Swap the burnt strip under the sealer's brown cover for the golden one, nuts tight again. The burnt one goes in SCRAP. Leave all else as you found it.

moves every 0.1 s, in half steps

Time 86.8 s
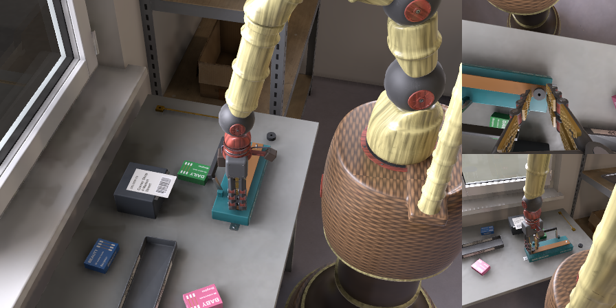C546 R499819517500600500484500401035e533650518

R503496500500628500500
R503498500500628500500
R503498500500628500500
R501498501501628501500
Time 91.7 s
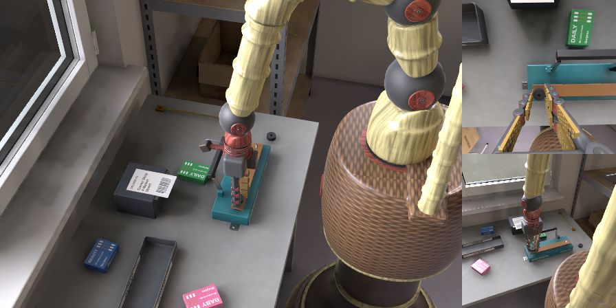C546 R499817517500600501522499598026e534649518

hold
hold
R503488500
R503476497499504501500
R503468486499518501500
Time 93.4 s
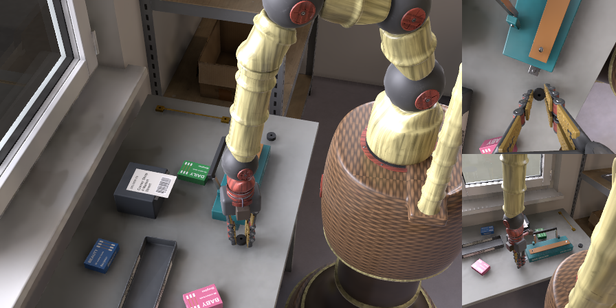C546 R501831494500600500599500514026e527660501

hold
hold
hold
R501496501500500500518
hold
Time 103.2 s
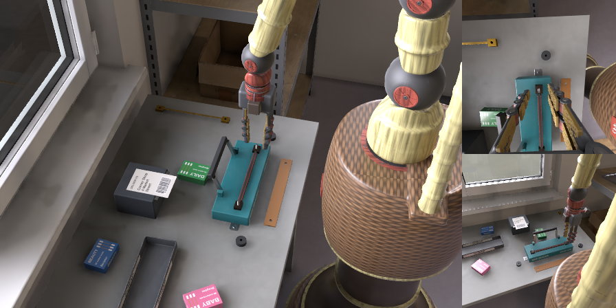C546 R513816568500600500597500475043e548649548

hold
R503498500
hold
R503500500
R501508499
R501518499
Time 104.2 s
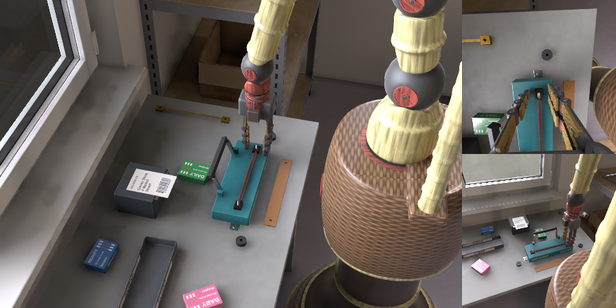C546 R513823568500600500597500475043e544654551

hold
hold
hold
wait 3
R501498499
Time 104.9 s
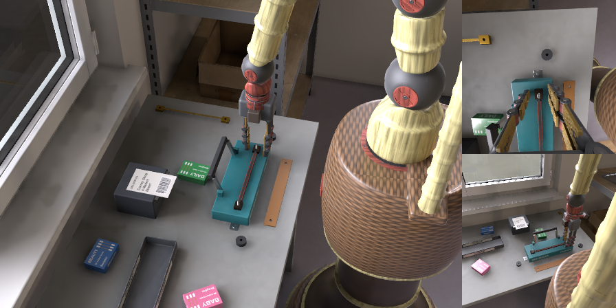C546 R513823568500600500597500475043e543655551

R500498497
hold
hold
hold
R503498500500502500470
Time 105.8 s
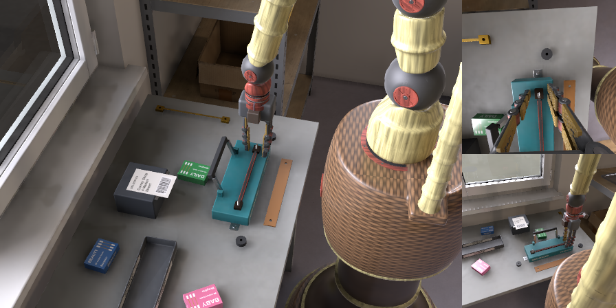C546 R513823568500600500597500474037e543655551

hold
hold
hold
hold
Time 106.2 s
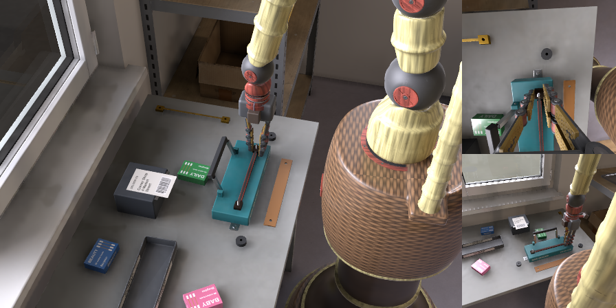C546 R513823568500600500597500474020e543655551

hold
R500490500
R501480499
R501468499
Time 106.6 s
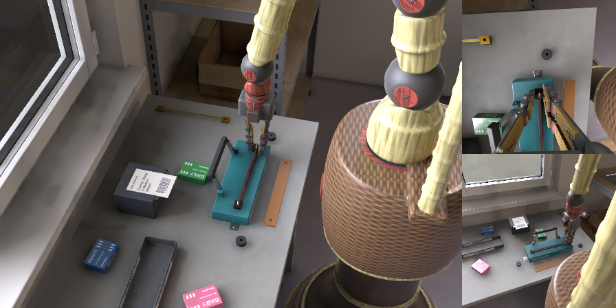C546 R513822568500600500597500474020e544654550

R503458500
R497446494
R491434486
R476430465
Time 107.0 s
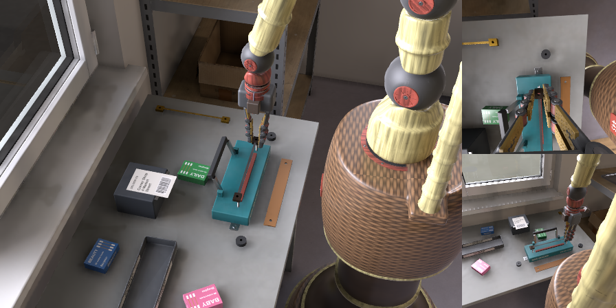C546 R512812567500600501597500474020e550647546

R454430441499498501500
R438442417
R426456402
R421474395497498500500
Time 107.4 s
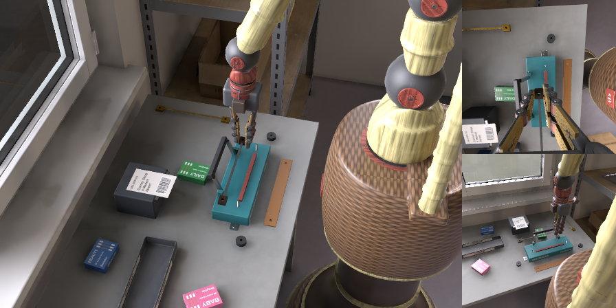C546 R501801552500600501597501475020e551641535

R420484390497498500500
R420494390497498500500
R417498390
R420506390
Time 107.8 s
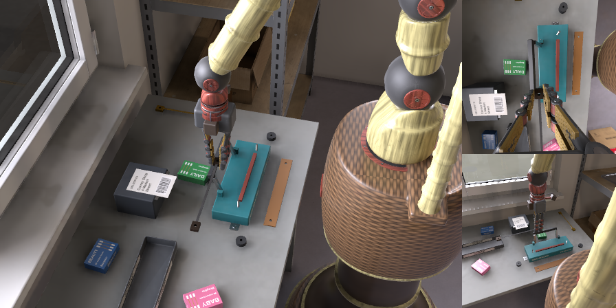C546 R484799531501600501597500476020e543643525

R420512390497498503500
R418518392
R420524393
R421530395497498500500
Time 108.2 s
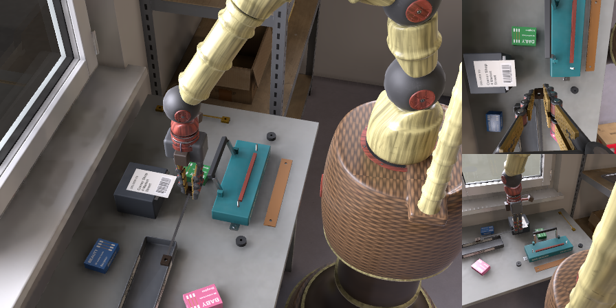C546 R468803509500600501597500477020e532650514

R421538398
R427548403
R436556414497498503500
R451558435
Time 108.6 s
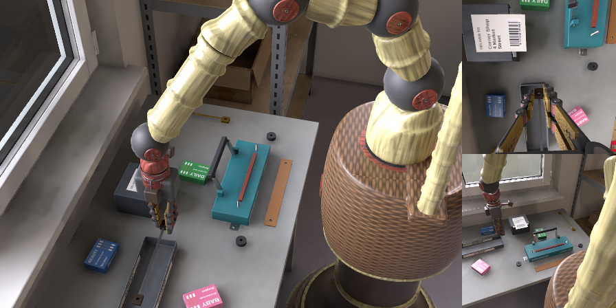C546 R453812489501600501598499478020e520662503

R471556461
R487544482
R496526493
R500510500
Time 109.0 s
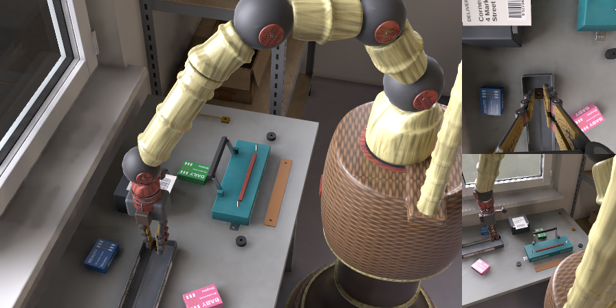C546 R449821484500600500598500479020e515670500

R501504501
R501502501
hold
hold
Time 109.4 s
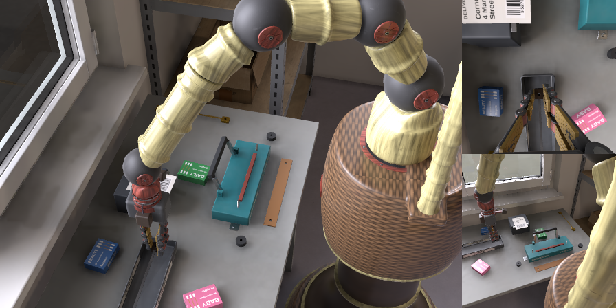C546 R449823484500600500598500479020e514671500

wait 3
R503496503
hold
hold
R503496503
hold
hold
R501502501
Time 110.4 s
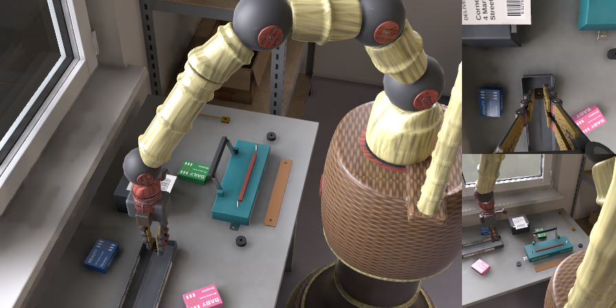C546 R449822484500600500598500479020e514671500

R499510501
R499520501
R499526501
R501526501
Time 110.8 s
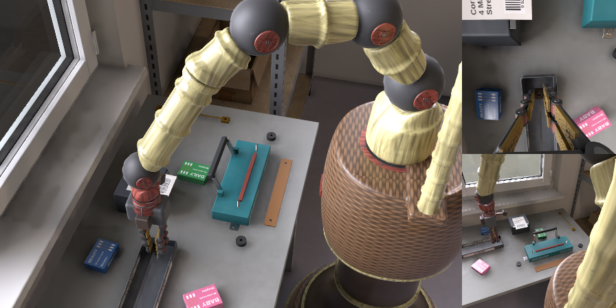C546 R448826484500600500598500479020e512674500

R503524503
R501514501
R504508501
hold
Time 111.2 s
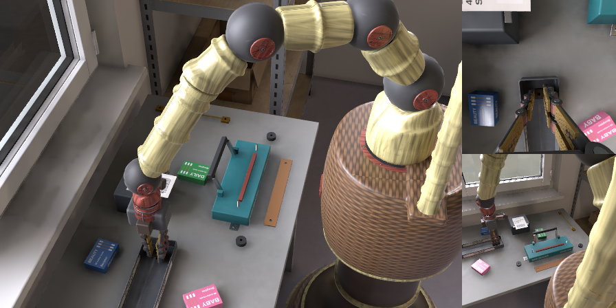C546 R448831484500600500598500479020e511677499

hold
R501496501
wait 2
R501496501500500500515
hold
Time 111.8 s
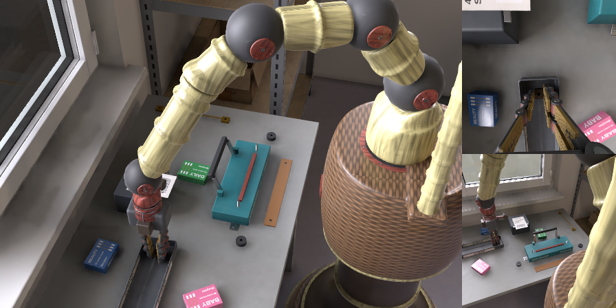C546 R448831484500600500598500479020e511677499

hold
hold
hold
hold
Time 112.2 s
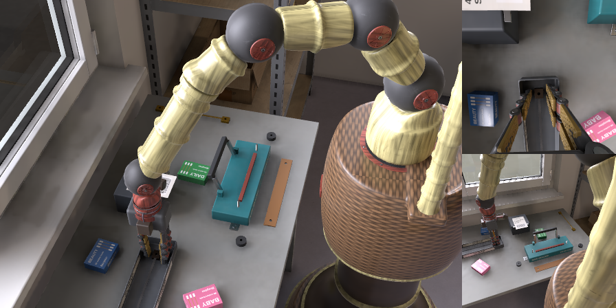C546 R448831484500600500598500479035e511677499

R501490501
R501482501
R501468501
R504460501
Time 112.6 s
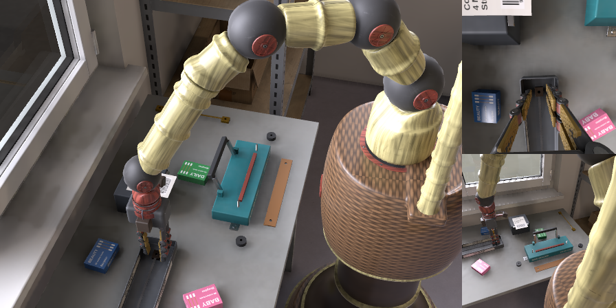C546 R448827484500600500598500479035e512675499

R506446508500506500500
R509434520500516500500
R516424547500526500500
R528422578500534500500
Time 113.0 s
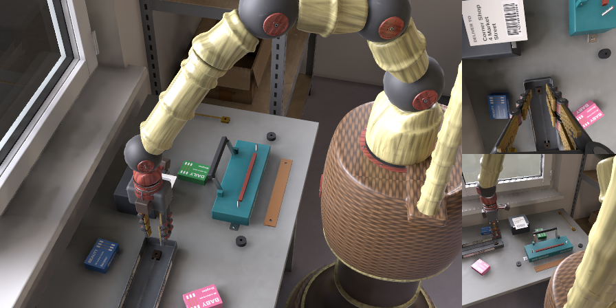C546 R450815490499600500594501467035e517666503

R538428604500540500500
R542438617500542500500
R545452623500542497500
R545464628500544497500
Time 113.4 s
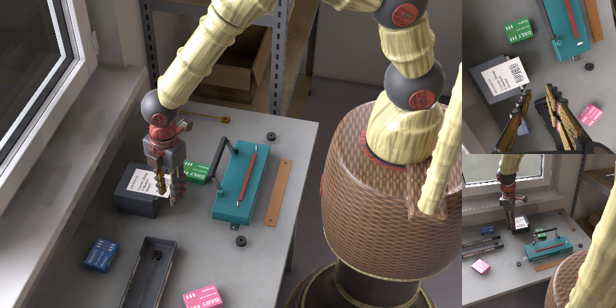C546 R458803513499600499581500441035e526654515

R544472630501544499500
R545476631501542499500
R545480631501542499500
R547486632501542499500
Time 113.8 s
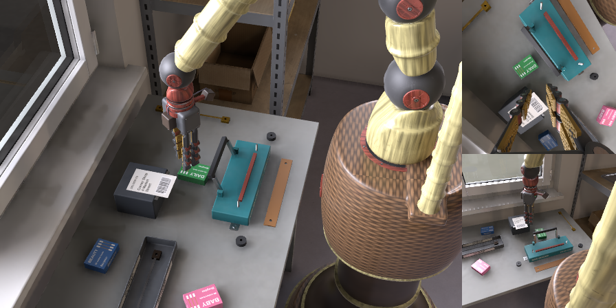C546 R467799539499600499560500420035e533649528

R547492632501544499500
R547498632501544499500
R545504634503544500500
R547510632504542499500
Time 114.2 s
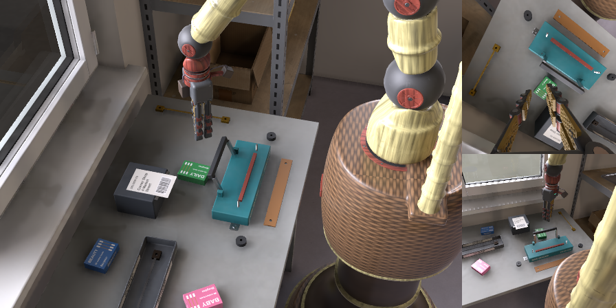C546 R476799565499600499534499406035e538647541

R547516632503542497500
R545522631501542499500
R542532628503544500500
R544546624503544500500
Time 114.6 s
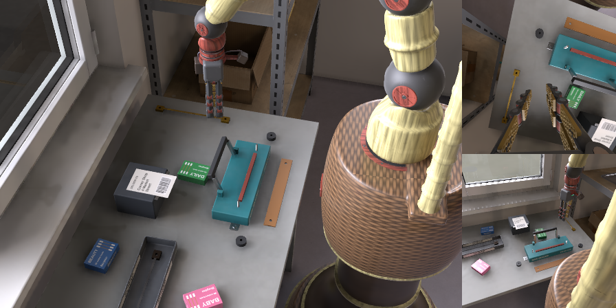C546 R485804591499600499505499400035e540651555

R539560611501542499500
R533572592501538499500
R522576563503532500500
R513570535503526500500
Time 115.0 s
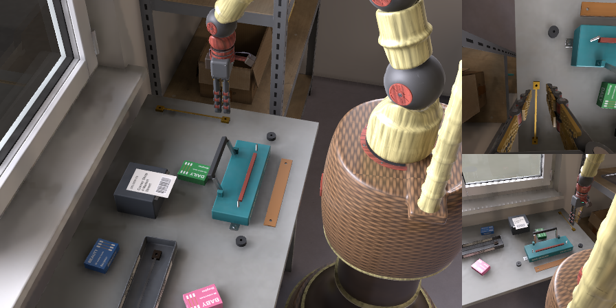C546 R490819608500600499480499402035e538661569

R506550514503516500500
R503528503503508500500
R500512500
R503506497
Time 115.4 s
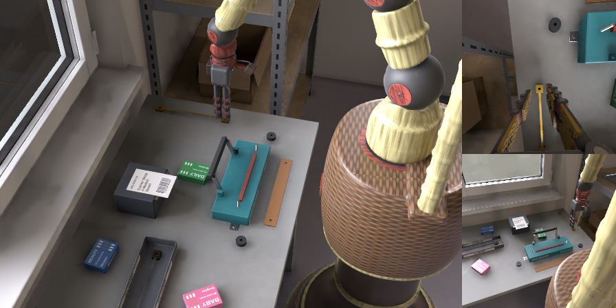C546 R491825609500600500474500403035e535667572

hold
hold
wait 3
R501498496
R500498494
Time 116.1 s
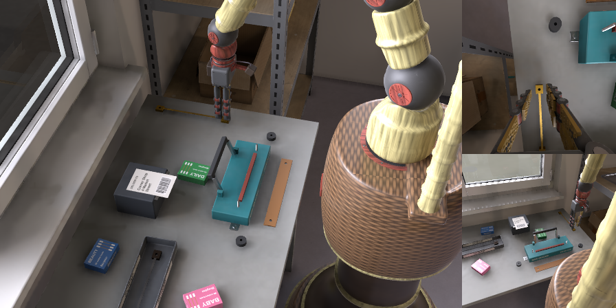C546 R491825609500600500474500403035e535667572

hold
hold
hold
R503506497
R501516496
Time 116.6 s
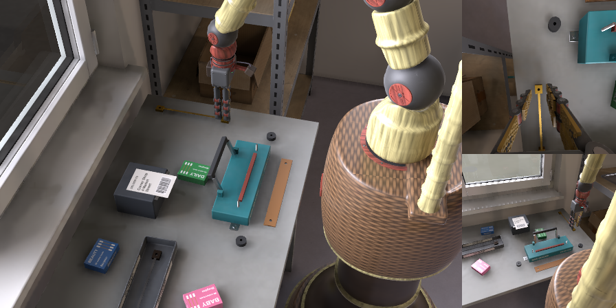C546 R491826608500600500474500403035e535668572

R501526496
R499526499
R501520499
R501512499
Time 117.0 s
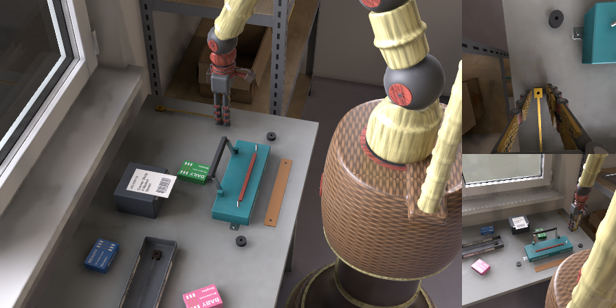C546 R491831608500600500474500403035e533672574

hold
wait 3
R501496499500500500478
hold
hold
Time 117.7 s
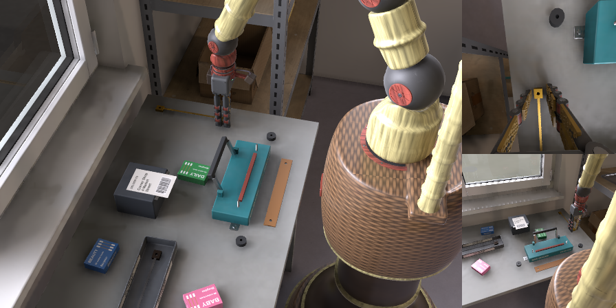C546 R491832608500600500474500403035e533672574

hold
hold
hold
hold
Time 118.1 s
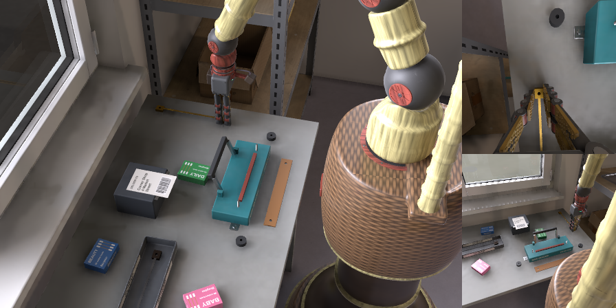C546 R491832608500600500474500403020e533672574

hold
R501496499500500500492
hold
hold
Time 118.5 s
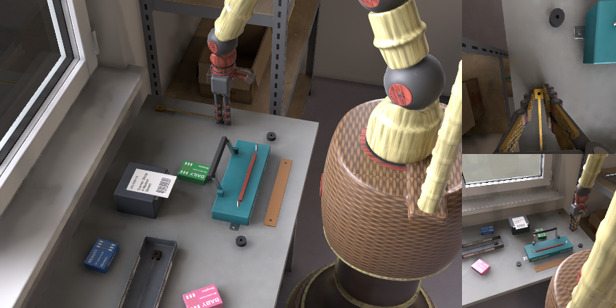C546 R491832608500600500475500403020e532672574

R501486499
R501470496
R504442490501492501500
R511420480501482501500
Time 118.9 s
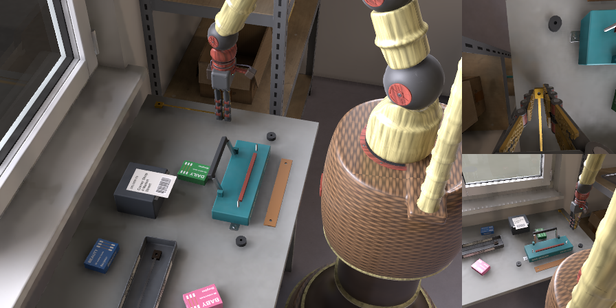C546 R491825607499600500478500402020e534668572

R522408466500464500500
R529408453499448499500
R531420446499438499500
R529432447499436499500
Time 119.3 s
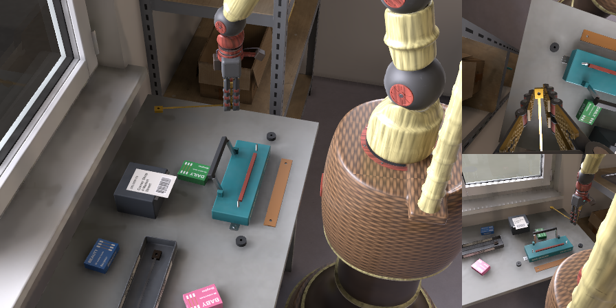C546 R496808598499600500513500401020e543654563

R529446447499434499500
R529452447500434500500
R532460445500434500500
R533464443500436500500
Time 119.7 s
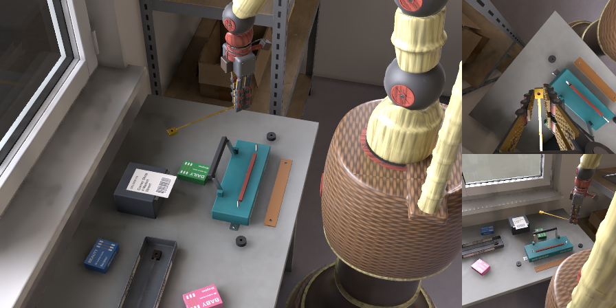C546 R502799588499600501556501417020e551645554

R536472437499436499500
R538480436499436499500
R539500435499438499500
R538520436499442499500
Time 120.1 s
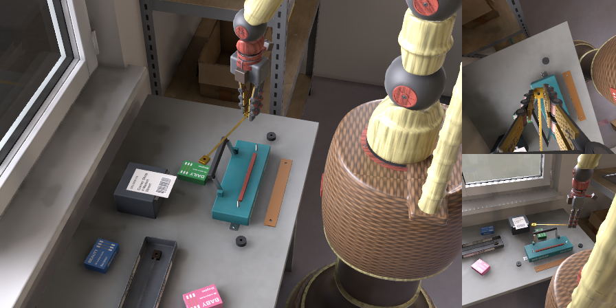C546 R509797575500600501586500448020e557639546

R533548446497448500500
R524566459499456501500
R514570477499470501500
R507560490500484500500
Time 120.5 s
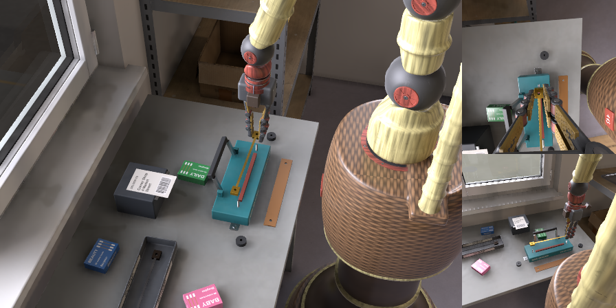C546 R513810568500600500596500473020e551645546

R504538499
R504522499
R503508500
R503504500
